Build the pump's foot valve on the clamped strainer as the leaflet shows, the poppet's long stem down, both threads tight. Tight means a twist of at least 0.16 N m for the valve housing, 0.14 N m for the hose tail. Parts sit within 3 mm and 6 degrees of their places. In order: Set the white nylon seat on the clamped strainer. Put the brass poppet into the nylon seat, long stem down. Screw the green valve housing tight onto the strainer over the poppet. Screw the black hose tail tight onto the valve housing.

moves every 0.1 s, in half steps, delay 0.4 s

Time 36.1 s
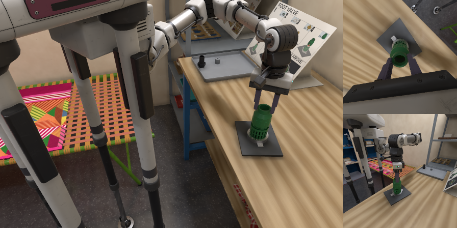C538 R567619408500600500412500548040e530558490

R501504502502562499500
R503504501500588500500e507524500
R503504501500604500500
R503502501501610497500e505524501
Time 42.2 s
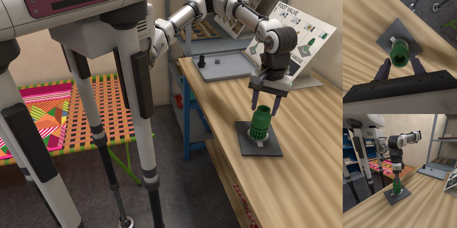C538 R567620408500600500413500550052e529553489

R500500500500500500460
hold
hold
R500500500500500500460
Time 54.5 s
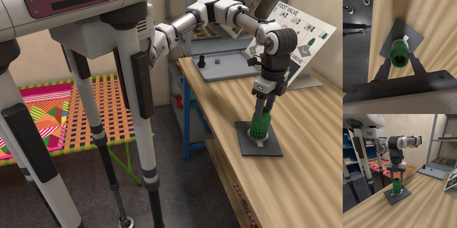C538 R567621408500600500568500573052e531562491

R500500500500388500500
R500500500498392501500e497496502
R500500500498404501500
R500500500500424500500
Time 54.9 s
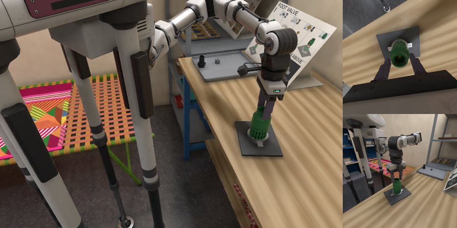C538 R567621408500600501492499600052e530556490

R500500500500456500500
hold
hold
R500500500500500500460
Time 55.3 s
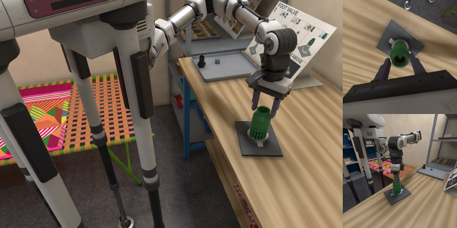C538 R567621408500600500423500564052e529553489

R500500500500500500460
R500500500500502500460
hold
R500500500500500500460
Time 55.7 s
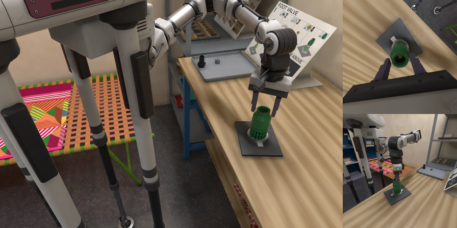C538 R567621408500600500412500548052e529552489

R500500500500500500490
R500500500500506500490
R500500500500542500490
R500500500500582500500
R500500500500602500500
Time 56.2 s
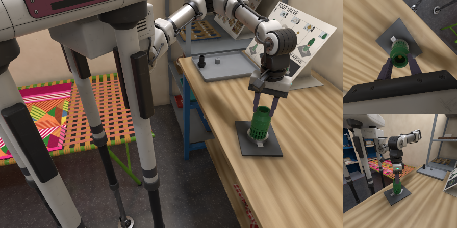C538 R567621408500600500413500548040e529552489

R500500500500608500500e507526503
R500500500499612498500
R500500500499612498500e505526504
R500498500499612498500
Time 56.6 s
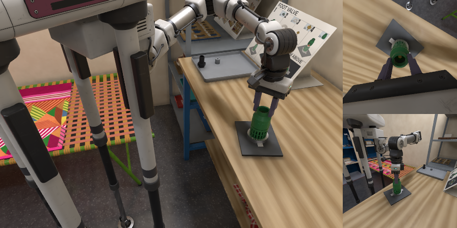C538 R567621408500600500432500573040e530555490

R500498500499612498500e504524502
R500498500499612498500
R500498500499612498500e502522503
R500498500499612498500
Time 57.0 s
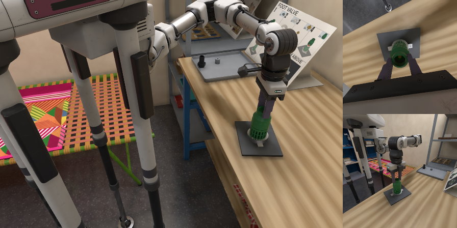C538 R567621408499600501507500600040e531561490

R500498500499612498500e500516504
R500498500499610498500
R500498500499610498500
R500498500499612498500e501518502
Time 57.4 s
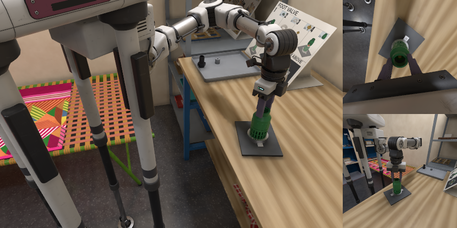C538 R567621408499600501579500562040e532567490

R500498500499612498500
R501498502499612498500e499514503
R501498502497612499500
R500498500497612499500e499514503
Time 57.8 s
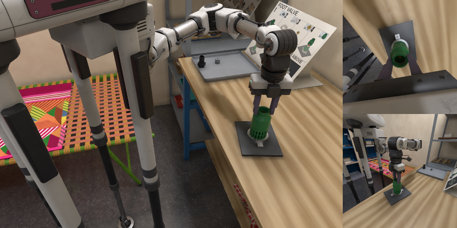C538 R567622408499600501599501484040e533572490

R500498500499610498500
R500498500499608498500
R500498500497600499500e500514500
R500498500497576499500
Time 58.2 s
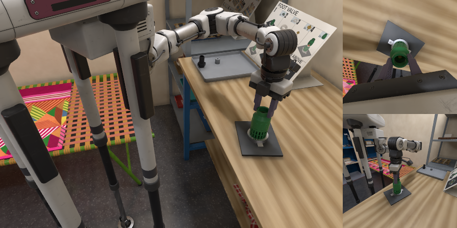C538 R567622408499600501554501416040e534575490

R500498500497550499500
R500498500497532499500
R500498500497520499500
hold
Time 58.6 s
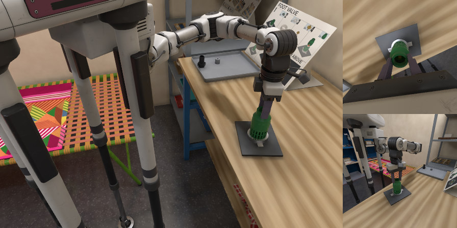C538 R567622408499600501478501402040e534578490

R500498500498504501500
hold
hold
R500498500498502501513
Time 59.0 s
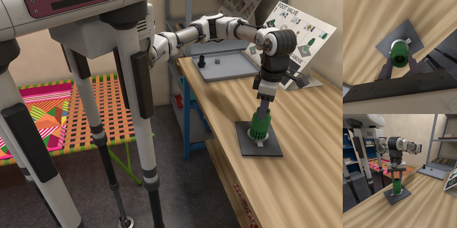C538 R567622408500600501453501412040e534579490

hold
hold
hold
R500500500
hold
